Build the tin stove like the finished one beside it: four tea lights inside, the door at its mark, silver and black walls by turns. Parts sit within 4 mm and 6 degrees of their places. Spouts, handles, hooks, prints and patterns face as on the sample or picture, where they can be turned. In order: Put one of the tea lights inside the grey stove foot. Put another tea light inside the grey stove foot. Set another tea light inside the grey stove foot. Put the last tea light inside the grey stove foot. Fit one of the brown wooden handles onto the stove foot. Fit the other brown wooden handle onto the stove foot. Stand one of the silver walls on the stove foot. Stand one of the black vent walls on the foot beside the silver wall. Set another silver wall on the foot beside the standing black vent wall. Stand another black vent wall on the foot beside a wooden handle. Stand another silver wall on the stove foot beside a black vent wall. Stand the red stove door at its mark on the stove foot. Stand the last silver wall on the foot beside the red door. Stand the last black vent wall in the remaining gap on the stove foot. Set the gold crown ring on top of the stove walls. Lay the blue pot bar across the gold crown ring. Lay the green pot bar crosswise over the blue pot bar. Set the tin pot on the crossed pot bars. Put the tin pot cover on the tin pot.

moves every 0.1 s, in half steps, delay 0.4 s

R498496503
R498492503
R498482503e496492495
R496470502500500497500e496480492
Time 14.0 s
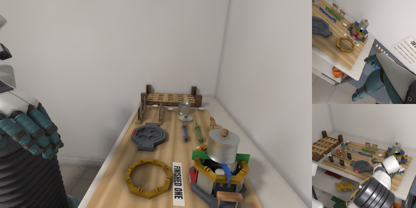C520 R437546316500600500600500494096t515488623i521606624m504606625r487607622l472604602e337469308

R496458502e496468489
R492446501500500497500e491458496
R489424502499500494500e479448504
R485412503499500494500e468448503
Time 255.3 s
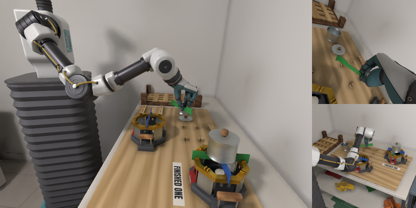C520 R529559402507600504584492553000t515540624i523553625m506552625r490542556l478542551e431537393

R453496499502460501500
R450496500500460500500
R452496501500460500500
R451496498500458500500
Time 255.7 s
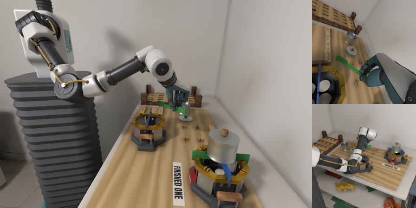C520 R519559401506600506564492576000t515540624i523553625m506552625r490542556l478542551e426535383

R453496499502458501500t500515494r499501499
R451496498502458501500
R460496500499462502500
R472498501499468502500
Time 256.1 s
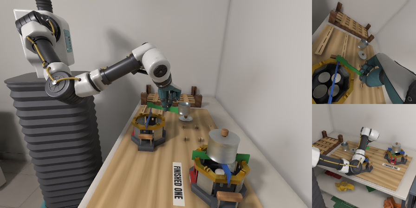C520 R511559401504600507544492589000t515540624i523553625m506552625r490542556l478542551e424533379

R480508503500480500500
R483524502
R486526499500498500500
hold
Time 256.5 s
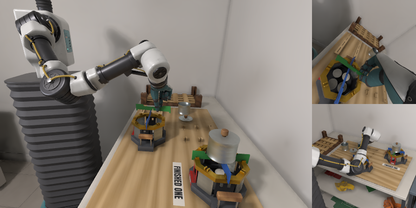C520 R502559400502600508518491598000t515540624i523553625m506552625r490543556l478542551e423532376

hold
R498496503
hold
R498496503499498502500
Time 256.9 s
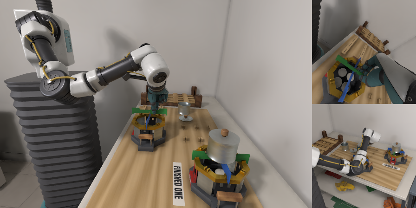C520 R499563400501600509509491599000t515540624i523553625m506552625r490543555l478542551e422533377

R500500503499496504500
R502502504501492506500
R501504506501490506500
R499504504501490506500
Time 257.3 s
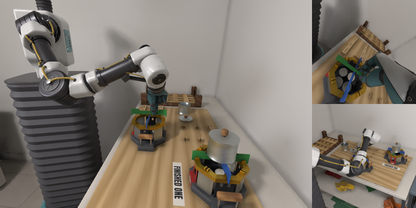C520 R499563400501600509509491599000t515540624i523553625m506552625r490543555l478542551e422533377

hold
hold
hold
R497502500
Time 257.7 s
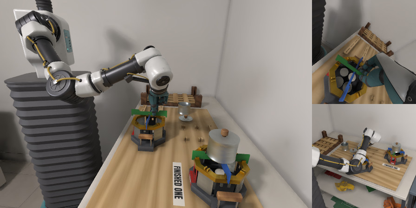C520 R499565401497600509504491600000t515540624i523553625m506552625r490543555l478542551e425533380

R498510499
R497510500
hold
hold
hold
